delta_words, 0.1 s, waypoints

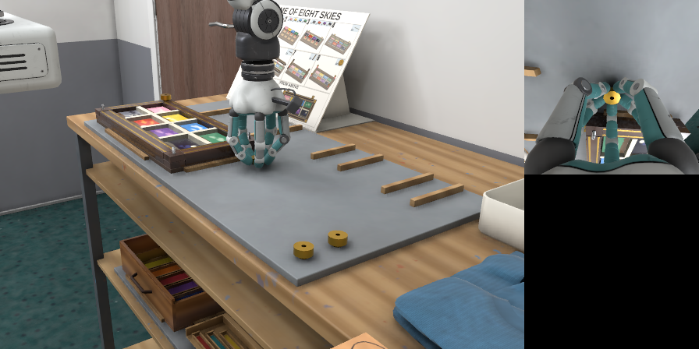R -9 338 982, 0 100 0, -97 0 24, 21, tips 0 -18 146, 17 -6 147, 11 15 146, -11 16 147, -17 -5 147. Base. Camera 369, 0 36 93, 100 0 0

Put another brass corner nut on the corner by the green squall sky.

R left 3 up 23 away 11 ccw 6 close 15t500510495i485505492m492490493r508487492l516504491 B500500500
